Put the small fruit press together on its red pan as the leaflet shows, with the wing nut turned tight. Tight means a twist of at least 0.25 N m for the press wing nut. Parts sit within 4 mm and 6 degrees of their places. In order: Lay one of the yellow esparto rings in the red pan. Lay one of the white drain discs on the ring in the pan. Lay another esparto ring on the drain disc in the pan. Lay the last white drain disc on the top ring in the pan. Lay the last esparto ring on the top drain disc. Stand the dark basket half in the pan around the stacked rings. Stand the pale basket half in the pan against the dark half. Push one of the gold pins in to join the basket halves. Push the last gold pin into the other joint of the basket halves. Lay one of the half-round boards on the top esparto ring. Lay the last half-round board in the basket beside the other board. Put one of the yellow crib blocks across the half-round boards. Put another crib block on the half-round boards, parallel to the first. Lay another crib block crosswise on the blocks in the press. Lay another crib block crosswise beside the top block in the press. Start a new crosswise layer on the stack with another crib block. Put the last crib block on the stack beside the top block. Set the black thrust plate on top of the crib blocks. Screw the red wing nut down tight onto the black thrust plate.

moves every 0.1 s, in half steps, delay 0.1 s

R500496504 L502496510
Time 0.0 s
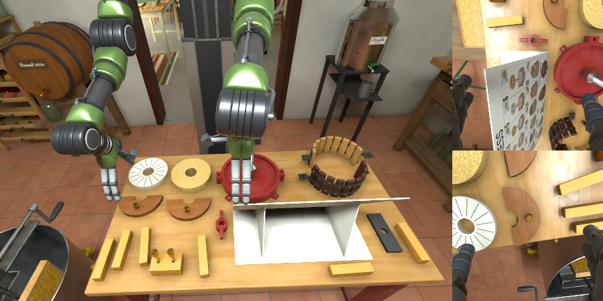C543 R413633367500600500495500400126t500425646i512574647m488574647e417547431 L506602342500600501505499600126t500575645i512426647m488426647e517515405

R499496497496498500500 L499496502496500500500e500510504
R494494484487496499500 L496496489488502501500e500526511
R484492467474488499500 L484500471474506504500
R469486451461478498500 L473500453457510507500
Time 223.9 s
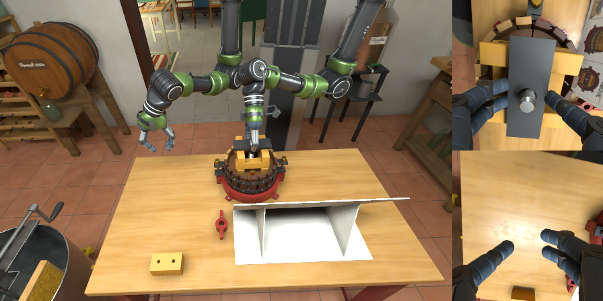C543 R439629398500600500596500527040t500471646i512528646m488528647e500598472 L520628399500600501504501400040t500529645i512471646m488471646e596597444

R525500481500558498500i500517500m500517500 L506478499t500502500i500497500m500497500
R531500474499574498500 L520464494t500503500i500496500m500496500
R535500473494580499500 L540458489t500506500i500494500m500494500
R535500473487582503500 L572464480
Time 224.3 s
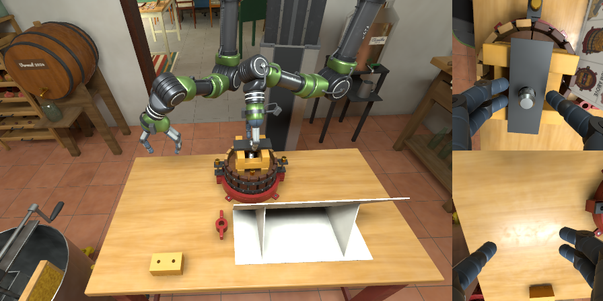C543 R443629394502600499600498491078t500452646i512547647m488547647e498598465 L521623399500600501504501400047t500532645i512468646m488468646e597597444

R535500475478580505500t500499500 L601478470
R534500477467578509500 L626496462t500502500
R536500480459574509500 L639508459
R533502481452570505500 L641518457
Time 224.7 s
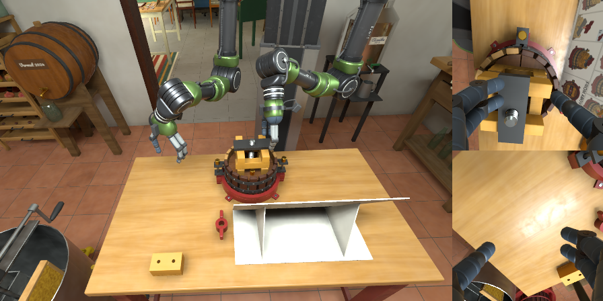C543 R449630389494599485583496445079t500451646i512548646m488547647e499598465 L539620393500600501504501400056t500537645i512464646m488464646e610598449

R531502483447566500500 L641522457498500500500
R529502482444564493500 L640524457
R529502480446564485500 L640524457
R530502478448564476500 L633524459
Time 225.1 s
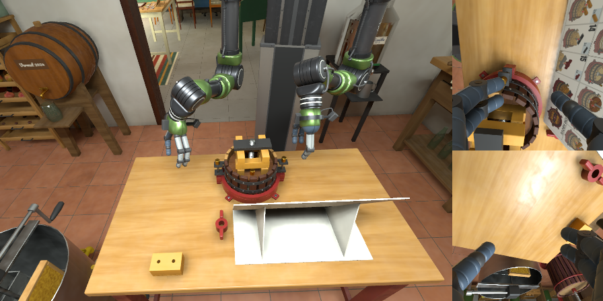C543 R454630385483589459554474420079t500451646i512548646m488547647e502598473 L565624385500600501504501400056t500537645i512464646m488464646e621597462

R532504479450562468500 L620522462
R530502476456562461500 L593516472496500499500
R530502476460560454500 L564510482
R531500474465560449500 L535506492
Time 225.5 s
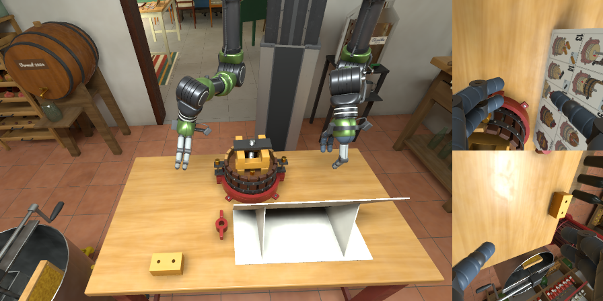C543 R460630380479578441513443419080t500451646i512548646m488547647e503598477 L584628378499600501504501400056t500537645i512464646m488464646e620595471

R533502475470558444500
R533502475477558441500
R531500472484556439500
R531500472490556436500
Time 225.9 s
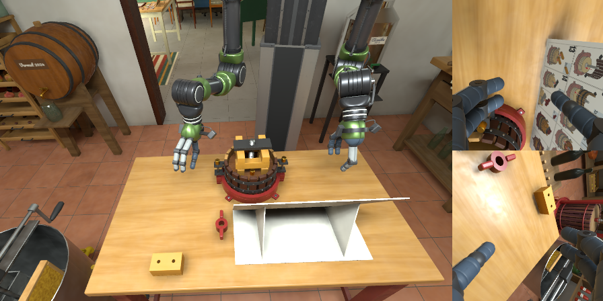C543 R465631375482574435464433435080t500451646i512548646m488547647e503598476 L587628378500600500504500400056t500537645i512464646m488464646e620595472

R531500472497556436500
R531500474507556436500
R529500474515556438500
R527500473524554440500
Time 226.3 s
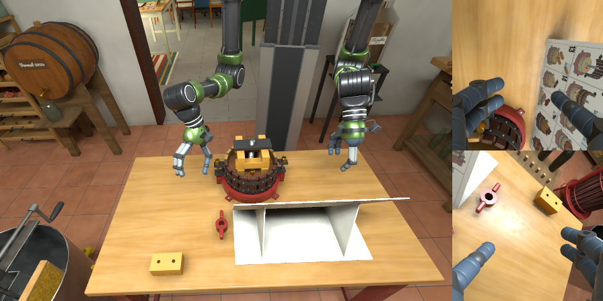C543 R471631370490579440422456456080t500451646i512548646m488548647e500598470 L587628378500600500504500400056t500537645i512464646m488464646e620595471

R527498473532554442500
R524498475539552446500
R524498477546552451500
R522498476551550457500
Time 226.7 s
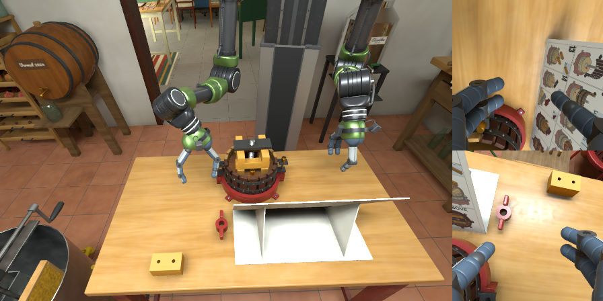C543 R476632365502591459402494482080t500451646i512548646m488548647e495597459 L587628377500600500504500400056t500537645i512464646m488464646e620595472

R522498476556550462500
R522500474559552467500
R524500475558556470500
R526500475554560478500
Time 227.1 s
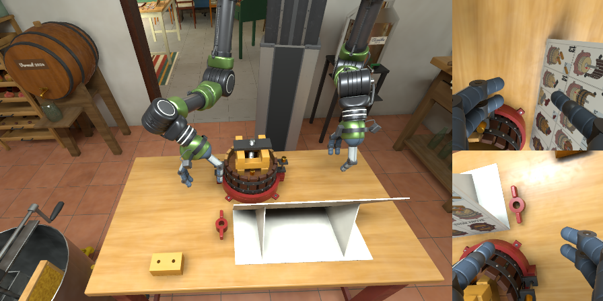C543 R480632361516598490403518516080t500451646i512548646m488548647e489593446 L587628377500600500504500400056t500537645i512464646m488464646e620595472

R528500476551566485500
R529500474545570492500
R531500472538574497500
R533500473531574501500
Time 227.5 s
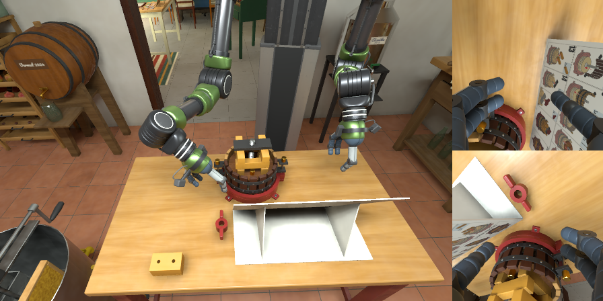C543 R485632357526596512420514559080t500451646i512548646m488548647e489590440 L587628377500600500504500400056t500537645i512464646m488464646e620595472

R530500476526570504500
R523500481519554505500
R515502487512538503500
R510510494506520501500
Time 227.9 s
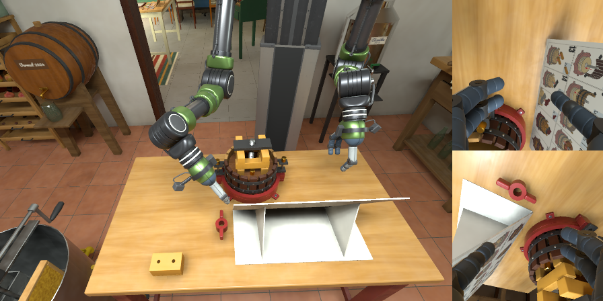C543 R490633352530594516449501586080t500451646i512548646m488548647e491591440 L587628378500600500504500400056t500537645i512464646m488464646e620595472

R504520501
R501534502
R501544502
R500550502
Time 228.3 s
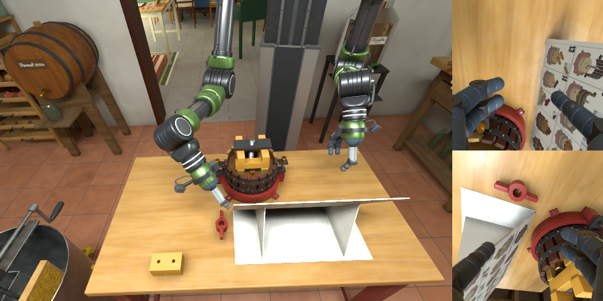C543 R491637352531594516454500589080t500451646i512548646m488548647e492591441 L587628377500600500504500400056t500537645i512464646m488464646e620595472

R500552502
R500552502
R501552502
R501550502
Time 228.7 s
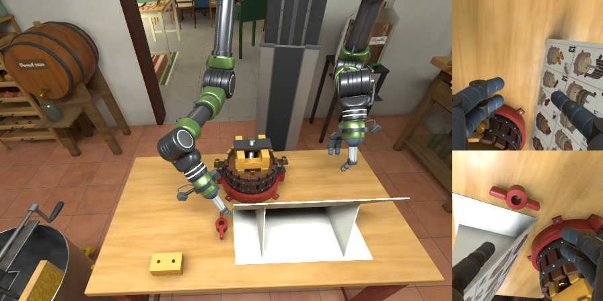C543 R491647352531594516454500589080t500451646i512548646m488548647e492591441 L587628377500600500504500400056t500537645i512464646m488464646e620595472

R500550502
R500550502
R500552502
R501552502
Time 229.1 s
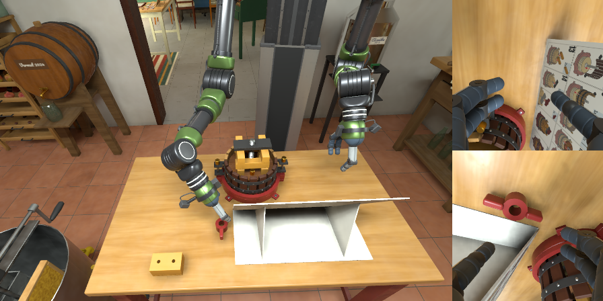C543 R491656352531594516454500589080t500451646i512548646m488548647e491591440 L587628377500600500504500400056t500537645i512464646m488464646e620595472

R501552502
R501552502
R500552502
R500550502
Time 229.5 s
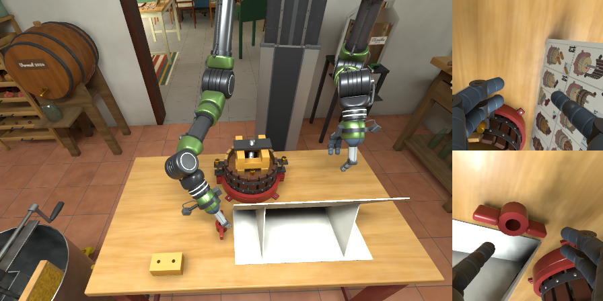C543 R491666352531594516454500589080t500451646i512548646m488548647e491590437 L587628377500600500504500400056t500537645i512464646m488464646e620595472

R500548502
R499536504
R495522505
R492510508
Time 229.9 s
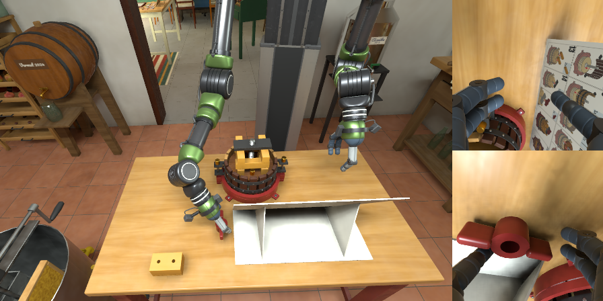C543 R491674352531594516454500589080t500451646i512548646m488548647e490588435 L587628377500600500504500400056t500537645i512464646m488464646e620595472

R489506512
R489506514
R487506513i500503501
R487506513i500504501 L498498500
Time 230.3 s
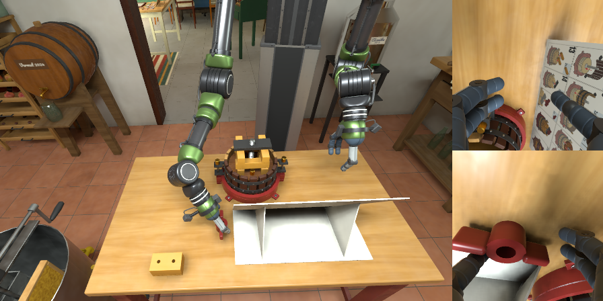C543 R489674353530594516454499589079t500450646i512544646m488548647e489588436 L588628378500600500504500400056t500537645i512464646m488464646e620595472

R486506515i500506501
R488506516t500502500i500507501
R488506516i500508501
R490506516i500509501
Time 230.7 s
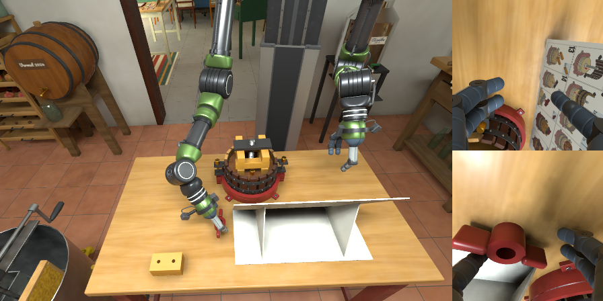C543 R487674354530594516454499589079t500450646i512544646m488548647e489589437 L588628377500600500504500400056t500537645i512464646m488464646e620595471

R490506516t500503500i500510501
R492506515i500510501
Ri500510501
Ri500510501
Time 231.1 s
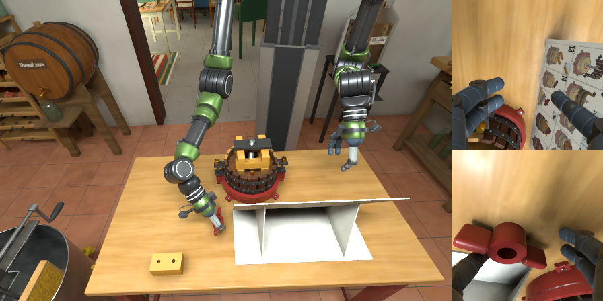C543 R486674355530594516454499589079t500451645i512546647m488548647e489589438 L587628377500600500504500400056t500537645i512464646m488464646e620595471

Ri500510500
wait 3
Ri500508500 L498498501
hold
Ri500507500
L498500501
Ri500506500
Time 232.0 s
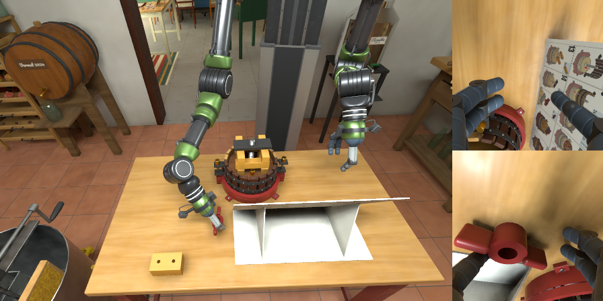C543 R486674356530594516454499589081t500451646i512550647m488548647e489589438 L587628377500600500504500400056t500537645i512464646m488464646e620595471

hold
Ri500505500
R498506510
R495506513i500504500
R492506517
R490506516
R488506516i500504500
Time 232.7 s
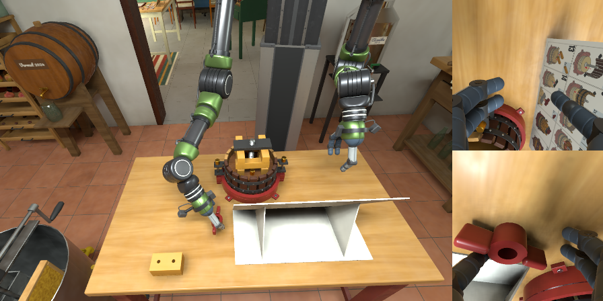C543 R485674357530594516454499589080t500451645i512549647m488548647e489590439 L587628377500600500504500400056t500537645i512464646m488464646e620595471

R488506516
R488506516
R488506516
R488506516
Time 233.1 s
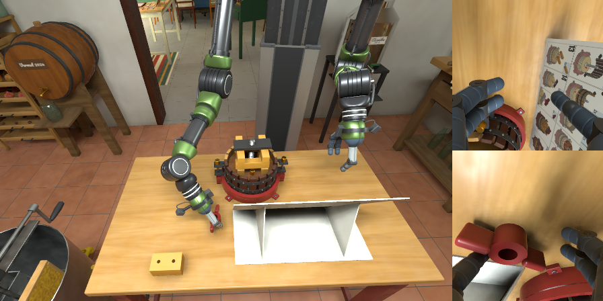C543 R483674358530594516454499589080t500451645i512548646m488548647e488590440 L587628377500600500504500400056t500537645i512464646m488464646e620595471

R490506516
R490506516
R492506515
hold
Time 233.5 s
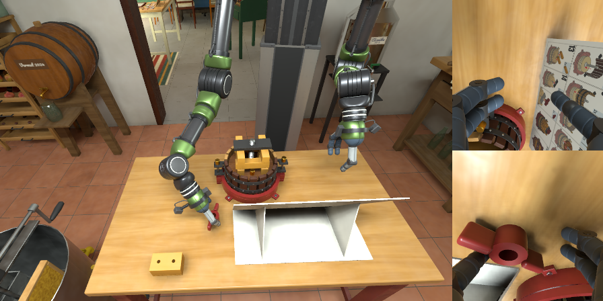C543 R481674360530594516454499589080t500451645i512548646m488548647e488591441 L587628377500600500504500400056t500537645i512464646m488464646e620595471

R500504508
R503496505
R503480503
R503460503 L499498504
R501442502i500498500
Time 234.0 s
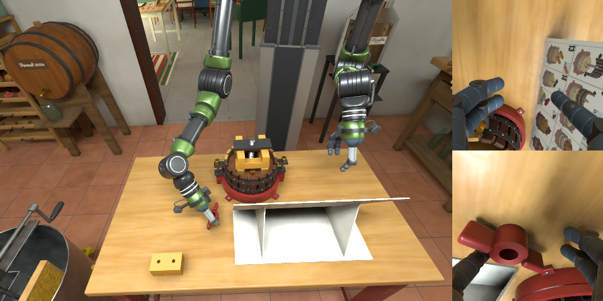C543 R481672360530594516454499589082t500451646i512552647m488548647e489591442 L587628377500600500504500400056t500537645i512464646m488464646e620595471

R501436502i500496500
R501434502t500500499
R502436500t500499500
R500436500
